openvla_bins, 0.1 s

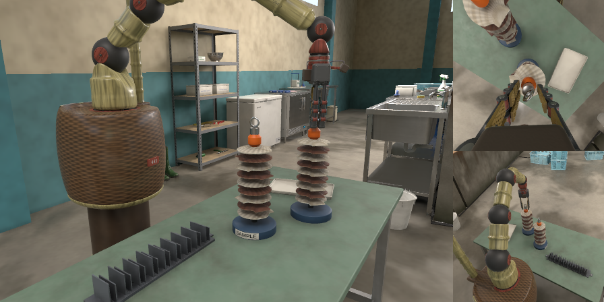R 288 -101 1064, 1 97 24, -2 -24 97, 41. Base. Camera 490, -2 -97 -24

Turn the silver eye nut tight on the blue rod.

128 129 128 127 88 119 79 128 128 128
